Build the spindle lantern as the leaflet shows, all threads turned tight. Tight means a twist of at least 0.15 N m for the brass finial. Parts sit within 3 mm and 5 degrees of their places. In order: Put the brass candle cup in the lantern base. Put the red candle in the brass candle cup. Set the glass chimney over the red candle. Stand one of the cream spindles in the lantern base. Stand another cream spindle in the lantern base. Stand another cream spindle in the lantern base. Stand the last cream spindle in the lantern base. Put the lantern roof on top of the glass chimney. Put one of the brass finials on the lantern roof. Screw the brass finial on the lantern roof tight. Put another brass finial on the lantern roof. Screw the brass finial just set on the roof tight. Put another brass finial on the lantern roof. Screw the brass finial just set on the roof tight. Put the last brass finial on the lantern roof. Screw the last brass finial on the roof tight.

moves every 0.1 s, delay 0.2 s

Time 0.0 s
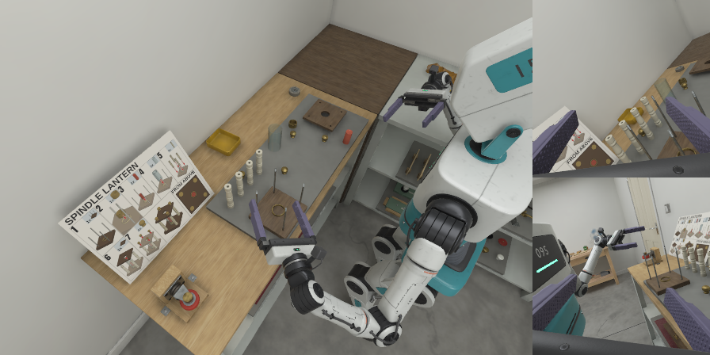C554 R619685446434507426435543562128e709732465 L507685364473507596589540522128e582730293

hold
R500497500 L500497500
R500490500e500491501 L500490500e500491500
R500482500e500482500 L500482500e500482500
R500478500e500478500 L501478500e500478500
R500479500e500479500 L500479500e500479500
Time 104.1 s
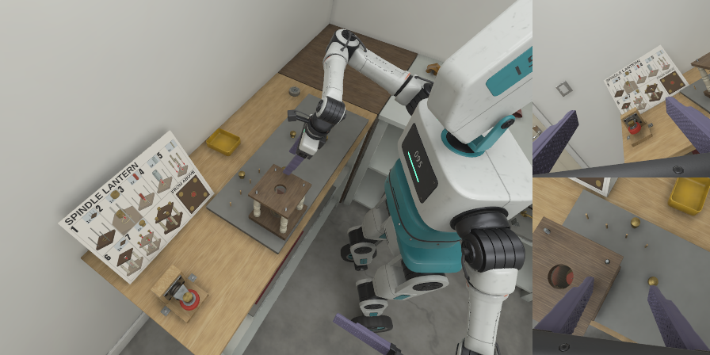C554 R520701415468595506519500598079e563638483 L530674276417507555553540575128e633718271

R497501530500482494500
R496501529501482494500
R497504526501482494500
R499510521501482494500
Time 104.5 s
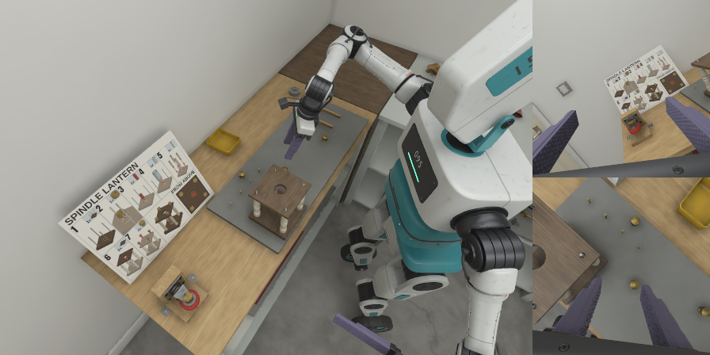C554 R519701429477597498491500600048e572642495 L530674276417507555553540575128e633718271

R500517514502483495500
R500525507502483495500
R501530503503482495500
R502531501503482495500
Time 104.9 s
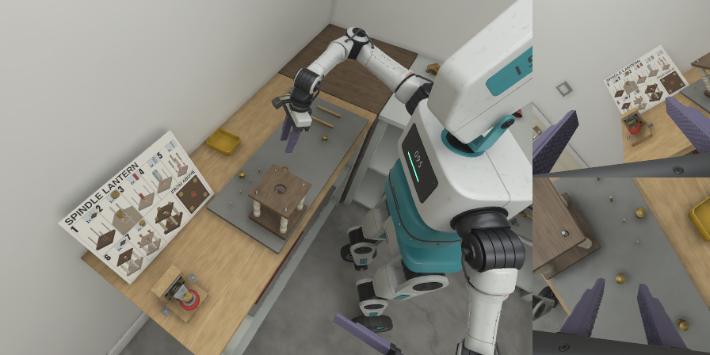C554 R519709435486599494465500594048e574647498 L530674276417507555553540575128e633718271

R502531500503482495500e492509494
R501532500503482495500e490507491
R501531501503484496500
R501530500503486497500
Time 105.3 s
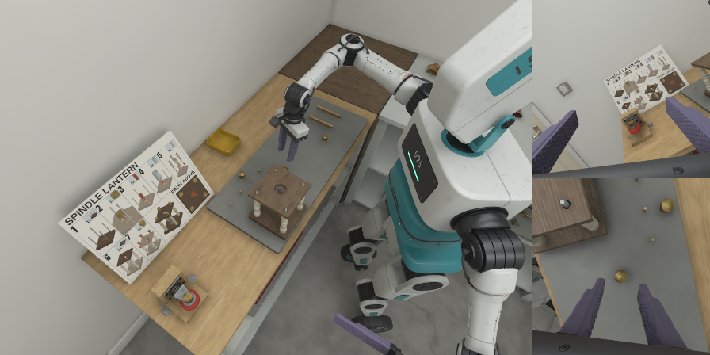C554 R519723436496600497440500580048e570651495 L530674276417507555553540575128e633718271

R501526501502490498500
R501519500501494499500
R500511500501497500500
R500505500
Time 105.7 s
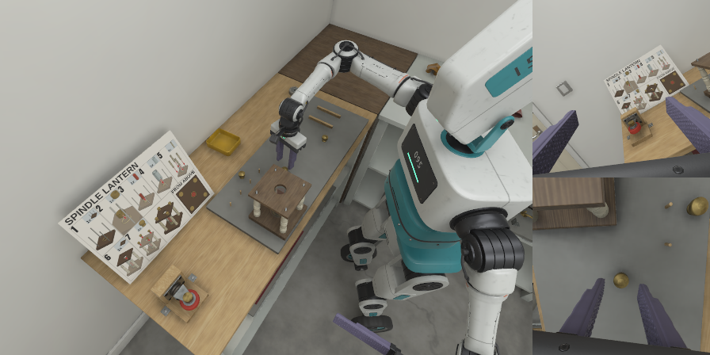C554 R520734436500600500428500570048e567655493 L530674276417507555553540575128e633718271

hold
hold
hold
R500505500
R500511500
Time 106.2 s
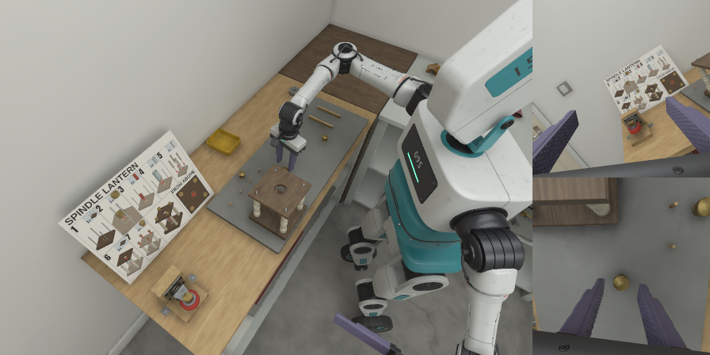C554 R520736436500600500428500569048e567656493 L530674276417507555553540575128e633718271

R500517501
R500520500
R501518500
R501514500
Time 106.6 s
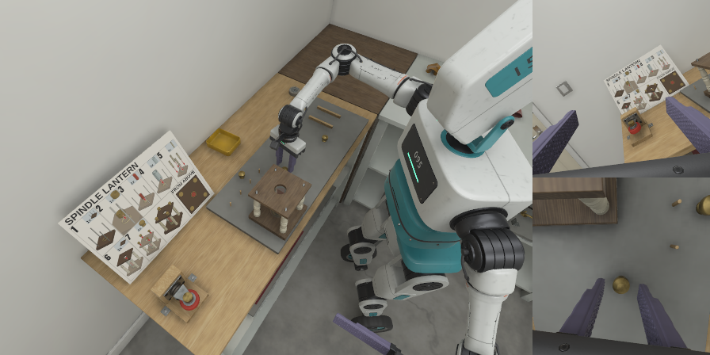C554 R520741436500600500428500569048e567659492 L530674276417507555553540575128e633718271

R500507501
R500502500
hold
hold
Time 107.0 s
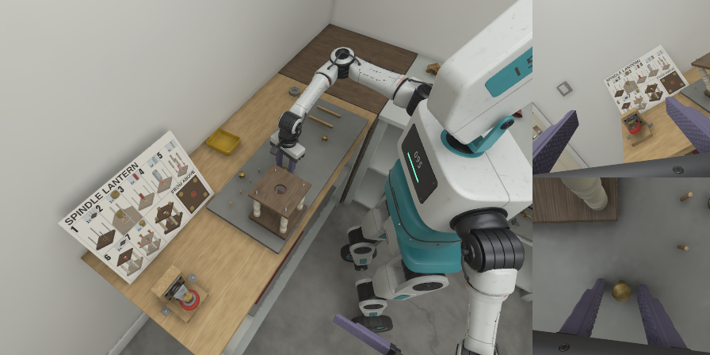C554 R520746436500600500428500569048e567660492 L530674276417507555553540575128e633718271

R500500500500500500466
hold
hold
hold
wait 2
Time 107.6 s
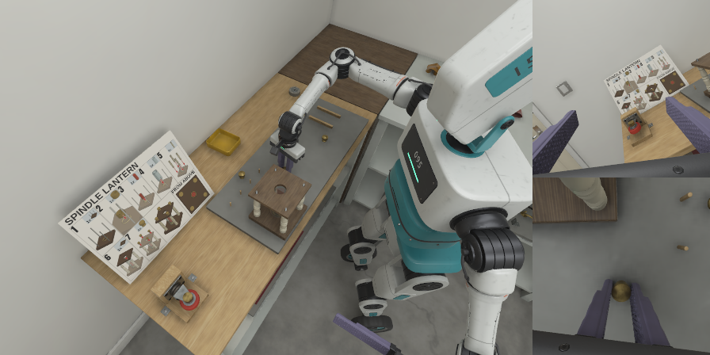C554 R520746436500600500428500569026e567660492 L530674276417507555553540575128e633718271

R500495500
R500487500
R500477500500498500500
R500468500500494500500
R500465500500489499500
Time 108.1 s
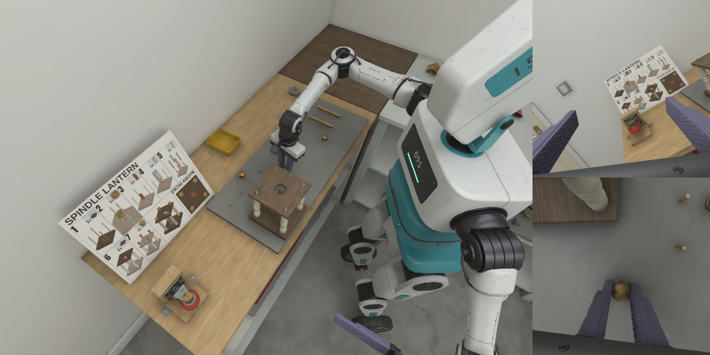C554 R520742436500600500427500569025e567658493 L530674276417507555553540575128e633718271

R500468500500485499500e501484500
R499472499500482500500
R499474498500481500500
R498475496500481500500
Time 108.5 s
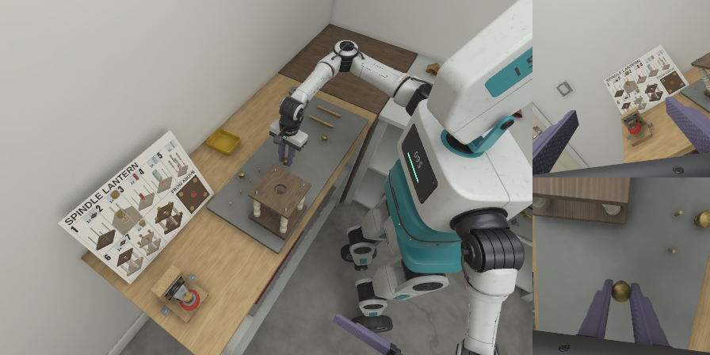C554 R520728436500600500416500554025e568652493 L530674276417507555553540575128e633719271

R496477492500481500500
R494477488500481500500
R493478486500482500500
R493478485500482500500
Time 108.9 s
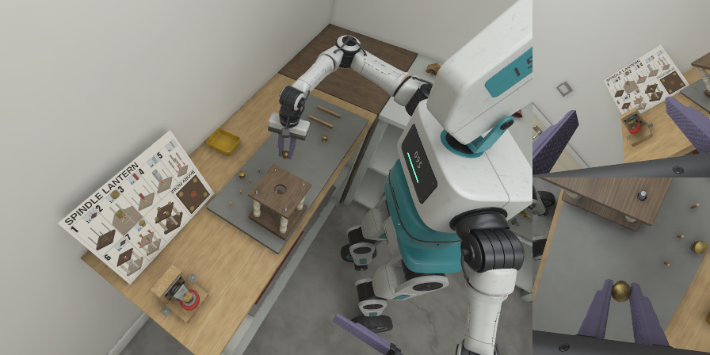C554 R519717433500600500404500527025e566648491 L530674276417507555553540575128e633718271

R493479485500481500500
R493479485500481500500
R493479485500482500500
R493479486500482500500
